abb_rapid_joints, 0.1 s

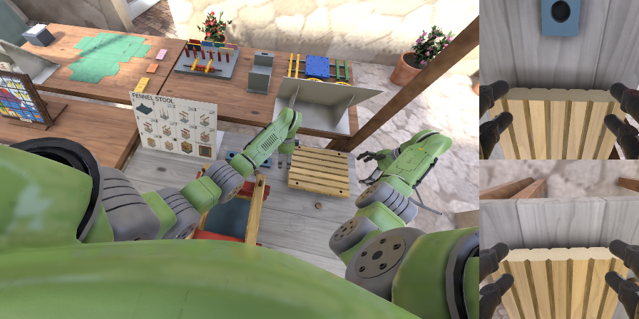R joints 38 24 32 38 145 124 -80, 504 -477 116, 0 19 -98, -100 0 0, 100, tips 18 -58 146, 18 58 147, -18 57 147, -18 -58 146. L joints -33 14 37 45 154 110 -2, 506 -123 114, 0 -19 -98, 100 0 0, 100, tips 19 58 146, 18 -58 147, -18 -58 146, -18 58 146. Torso joints 756. Base. Camera 95 10 842, 43 9 -90, 20 -98 0
T_ROB_R: MoveAbsJ [37.7,23.6,32.0,37.7,145.4,124.3,-80.1], vmax, fine, tool0;
T_ROB_R: g_MoveTo 99.7;
T_ROB_R: Set_thumb [18.4,-57.7,146.3];
T_ROB_R: Set_index [18.4,58.0,146.6];
T_ROB_R: Set_middle [-18.4,57.5,146.7];
T_ROB_R: Set_ring [-18.4,-58.0,146.5];
T_ROB_L: MoveAbsJ [-32.5,14.4,37.1,45.2,153.6,110.3,-2.5], vmax, fine, tool0;
T_ROB_L: g_MoveTo 100.1;
T_ROB_L: Set_thumb [18.7,58.2,146.4];
T_ROB_L: Set_index [18.4,-57.9,146.6];
T_ROB_L: Set_middle [-18.4,-57.8,146.5];
T_ROB_L: Set_ring [-18.4,57.6,146.4];
Set_torso [756.2];
Set_base [0.0,0.0,0.0];

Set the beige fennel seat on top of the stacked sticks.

T_ROB_R: MoveAbsJ [37.7,23.9,31.1,37.6,146.0,123.3,-79.6], vmax, fine, tool0;
T_ROB_R: Set_thumb [18.4,-58.1,146.2];
T_ROB_R: Set_index [18.4,58.3,146.6];
T_ROB_R: Set_middle [-18.4,58.4,146.6];
T_ROB_R: Set_ring [-18.4,-57.6,146.1];
T_ROB_L: MoveAbsJ [-32.6,14.5,36.4,45.1,154.1,109.3,-2.1], vmax, fine, tool0;
T_ROB_L: g_MoveTo 100.0;
T_ROB_L: Set_thumb [18.7,58.4,146.4];
T_ROB_L: Set_index [18.4,-57.7,146.4];
T_ROB_L: Set_middle [-18.4,-57.9,146.4];
T_ROB_L: Set_ring [-18.4,58.2,146.3];
Set_base [0.1,-0.1,0.0];
